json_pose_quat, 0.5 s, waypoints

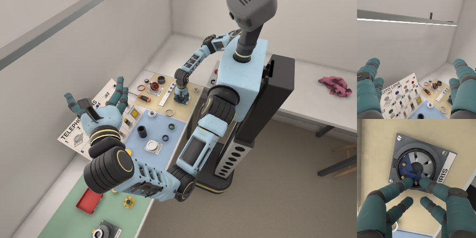R 337 -105 30, 0 0 -100, -96 -29 0, 9, tips 19 -13 130, 19 12 129, -19 14 131, -19 -13 131. L 378 411 604, 69 -72 -7, -72 -69 6, 112, tips 19 66 131, 19 -66 131, -19 -66 131, -19 66 131. Base. Camera 70 616 937, 21 -52 -83, -93 -37 0
{"right": {"position": [0.337, -0.105, 0.030], "rotation": [0.001, 0.803, -0.596, 0.000], "gripper": 0.009, "thumb": [0.019, -0.013, 0.130], "index": [0.019, 0.012, 0.129], "middle": [-0.019, 0.014, 0.131], "ring": [-0.019, -0.013, 0.131]}, "left": {"position": [0.378, 0.411, 0.604], "rotation": [0.287, 0.680, -0.270, 0.618], "gripper": 0.112, "thumb": [0.019, 0.066, 0.131], "index": [0.019, -0.066, 0.131], "middle": [-0.019, -0.066, 0.131], "ring": [-0.019, 0.066, 0.131]}, "base": [0.000, 0.000, 0.000]}

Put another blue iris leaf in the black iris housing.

{"right": {"position": [0.339, -0.105, 0.038], "rotation": [0.002, 0.797, -0.603, 0.000], "gripper": 0.008, "thumb": [0.019, -0.013, 0.131], "index": [0.019, 0.011, 0.129], "middle": [-0.019, 0.010, 0.130], "ring": [-0.019, -0.010, 0.130]}, "left": {"position": [0.378, 0.412, 0.603]}}
